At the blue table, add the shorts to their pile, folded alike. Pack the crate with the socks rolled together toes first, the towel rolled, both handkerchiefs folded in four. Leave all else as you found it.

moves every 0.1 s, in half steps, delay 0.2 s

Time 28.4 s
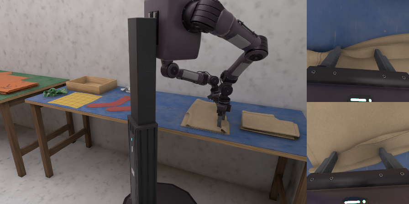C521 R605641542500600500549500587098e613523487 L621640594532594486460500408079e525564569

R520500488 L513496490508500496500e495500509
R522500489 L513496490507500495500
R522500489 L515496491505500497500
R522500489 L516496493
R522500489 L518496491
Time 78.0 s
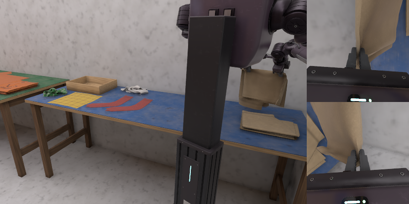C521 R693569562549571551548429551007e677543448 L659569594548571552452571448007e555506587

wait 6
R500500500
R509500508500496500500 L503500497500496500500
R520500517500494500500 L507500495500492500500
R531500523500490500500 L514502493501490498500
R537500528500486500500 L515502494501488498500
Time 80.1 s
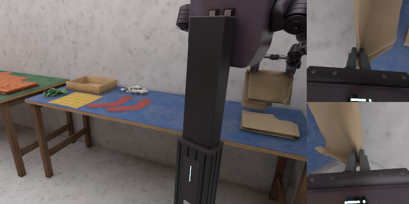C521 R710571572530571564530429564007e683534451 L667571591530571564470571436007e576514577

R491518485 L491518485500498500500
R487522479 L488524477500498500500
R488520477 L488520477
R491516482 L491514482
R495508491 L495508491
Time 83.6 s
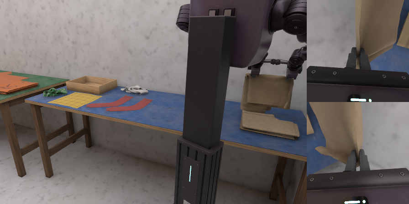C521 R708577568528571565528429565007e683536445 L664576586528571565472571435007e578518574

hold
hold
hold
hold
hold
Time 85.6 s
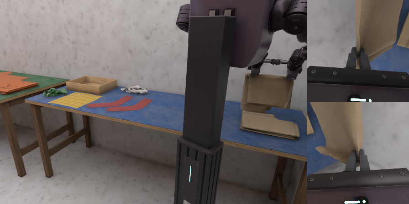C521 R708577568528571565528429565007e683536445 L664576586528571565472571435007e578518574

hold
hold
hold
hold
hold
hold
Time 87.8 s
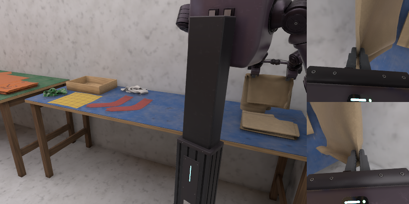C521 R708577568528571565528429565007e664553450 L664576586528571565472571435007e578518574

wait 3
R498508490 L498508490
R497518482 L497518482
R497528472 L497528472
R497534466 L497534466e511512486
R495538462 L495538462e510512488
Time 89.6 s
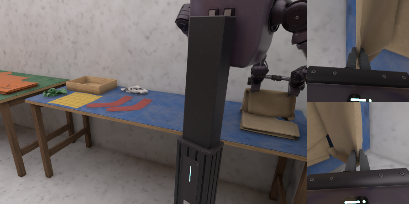C521 R701597544528570565528429565007e658556422 L657596563528571565472571435007e575537563

R487518479e488502483 L487518479e491514492
R493510489 L492510488
hold
hold
hold
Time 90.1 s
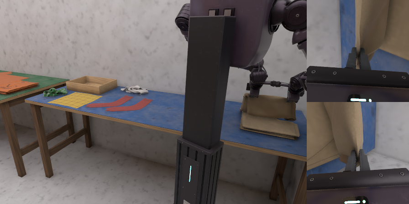C521 R698601538528570565528429565007e655556417 L654601557528571565472571435007e573541561

hold
hold
R493510489 L494510492
R488520480 L488520480e493508496
R484528469 L483528468e492512494
R479532462501500498500 L479534462501500498500e499510489
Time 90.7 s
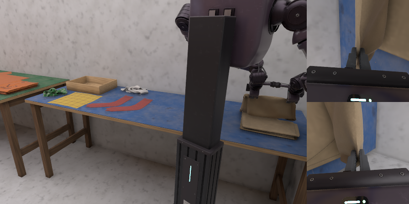C521 R697604536528571565528429565007e655555415 L653603555528571565472571435007e572542560

R479536459 L479536462
R481538461501500498500 L479536462501500498500
R481536463 L479536462503500500500
R481536463503500500500 L479536462
R481536463504500498500 L481536463501500498500
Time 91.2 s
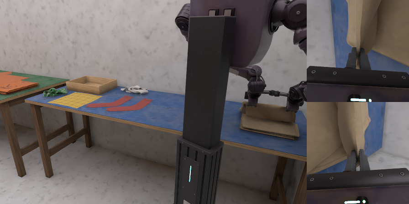C521 R692613526529570566528428564007e651553406 L648613545528569566473572436007e573544557

R481538463 L481536463503500497500
R482536465501500498500 L481536466
R483534468504500498500 L481534466501500498500
R483530470 L483530468503500500500
R484526472 L484526469503500500500
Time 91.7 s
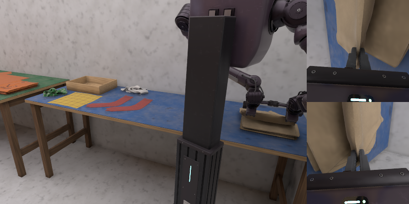C521 R687623516529568568527426562007e647551399 L643623535529568568474574438007e576546552

R486522473501500498500 L486522473501500498500
R486520476504500498500 L488518477501500498500
R488516480504500498500 L487516479504500498500
R490514481503500497500 L488514480
R491510485 L491510485501500498500
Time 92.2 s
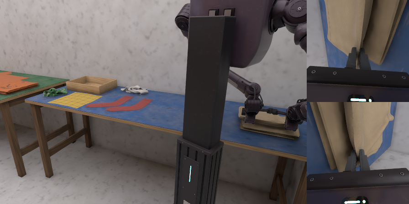C521 R684629509530566569526424560007e644549395 L640628528530565570474576440007e578548546

R493508489503500500500 L495508491501500498500
L495504496
hold
hold
hold
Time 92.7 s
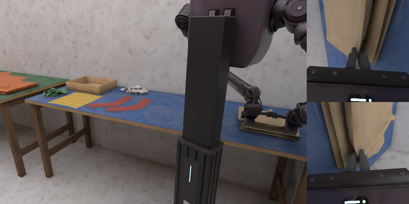C521 R683630507530564571526423559007e643549394 L639630526530564570475577441007e579549544

hold
L498502499
hold
L498502499
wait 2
R502502491 L502502491
R507502482 L507502482
R507502482 L505502481
R504502485500500500504e496496492 L504502485500500500505
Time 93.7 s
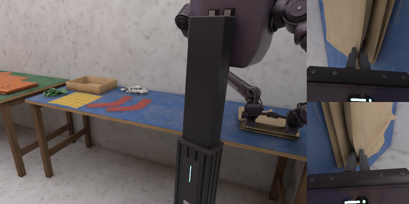C521 R684630506530564571526423559007e644548393 L640630524530564570475577441007e580549542

R500502490 L501502493
R498500496498500499508 L498500496500500500508
R498498499
R497496497500500500514 L498498499501500498512
R495496496 L497496497
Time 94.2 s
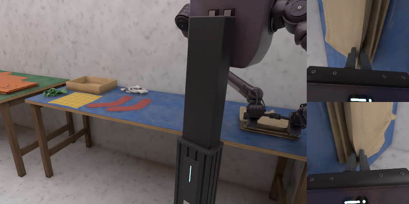C521 R684630503530564570525423559015e643547392 L641630522530564570474576441015e580550541

R495494496500500500503 L495494496500500500503
R493490489 L492490488
R488486480500500500504 L490486481500500500504
R488480474 L486482476497500500500
R486474473496500502508 L484476472496500502509
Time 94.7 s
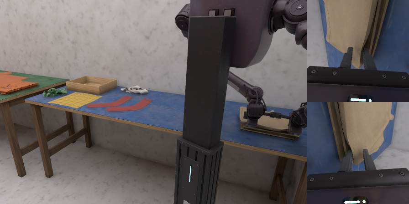C521 R683628501530565570526424559028e643545389 L640627520530564570474577441028e578551540

R486466473489500504500 L486468470491500505500
R486458473485500506509 L486458470485500506508
R484448469481500508500 L486448470482500506500e447530482
R484444469481500508500 L484444472484500507500e446530471
R490464481 L488464483491500505500
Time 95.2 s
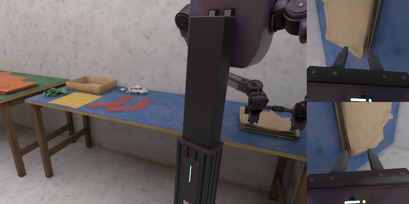C521 R680617493527573563529432567045e648534381 L636617511527573562471568433045e568557538

hold
hold
L500502500
R497500500
hold
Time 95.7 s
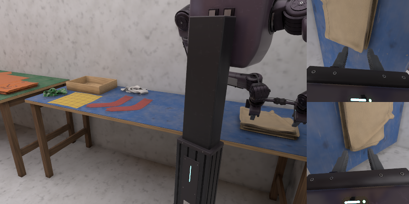C521 R679612490526576559530435570045e650529379 L635612509525577559469564430045e564559536

B500502501
B501506505
B501513511
B501521516
B502528522
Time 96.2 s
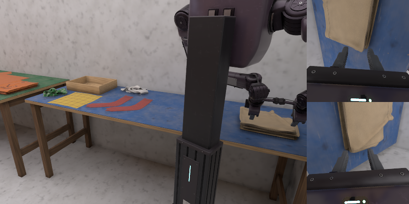C521 R677612494524576560529435570045e650529382 L633612512524576560470565430045e561559538

B503534527
B503540532
B502546536
B502552540
B503556544
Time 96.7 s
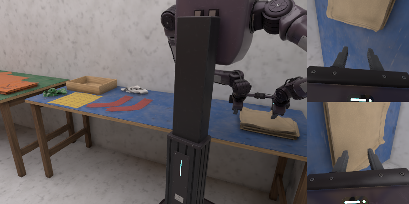C521 R659612520518576562521435573045e644529406 L613612533518576562478564427045e538559550

B503560548
B503564551
B503566552
B503568554
B502570556
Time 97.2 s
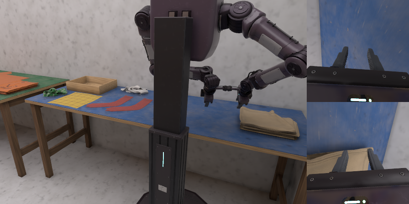C521 R622612558506576564507435576045e629529444 L574612563506576564492564424045e498559566

B502571557
B503570556
B503570556
B503569554
B503567553
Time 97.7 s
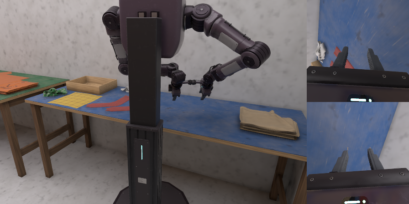C521 R571612593492576564490435576045e603529483 L524612587492576564509564424045e449559574

B503564551
B503561548
B503557545
B503551541
B502546537
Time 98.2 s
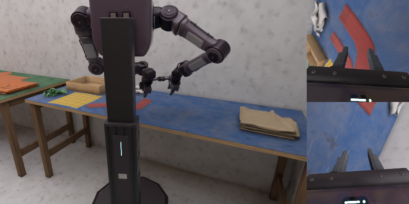C521 R520612615480576561476435573045e573529512 L475612600480577561523564427045e404559573

B502541532
R501502498500500500500 B502535528
B502528523
R501502498 B502522517
R503502497 B502515511
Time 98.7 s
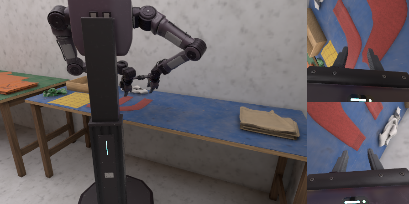C521 R487612623473576559468436569045e552529527 L444612603473577558532564430045e377559567

B501508506
hold
hold
hold
hold
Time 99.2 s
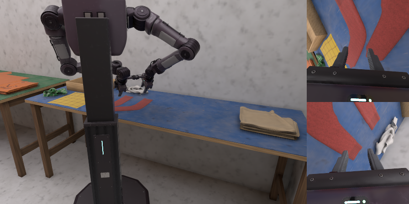C521 R481612624472576558466435569045e547529530 L439612603472576558533564431045e372559566

hold
R495502503497504500500 L489496504503494497503
R490504510494506501500 L482488509504486493506
R482508516491510498500 L473482517503480490500
R478510521488514498500 L465478523506474487511
